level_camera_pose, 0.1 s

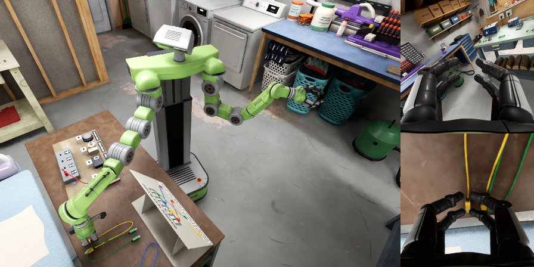R -432 1038 350, -5 100 -4, 58 0 -82, 9, tips 19 -14 144, 18 11 143, -18 11 143, -18 -12 143. L 701 687 986, 99 10 -9, -13 48 -87, 29, tips 18 23 147, 18 -23 146, -18 -23 146, -18 23 146. Base. Camera 1078, 4 71 70, 100 -6 0
R392759338495600496558500418009t500500500i500500500m500500500r500500500 L675672497599510491487548413029t500500500i500500500m500500500r500500500 B500500500

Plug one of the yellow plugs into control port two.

R392764337494600496558500418012t500495503i500508504m500508504r500493504 Lt500501500
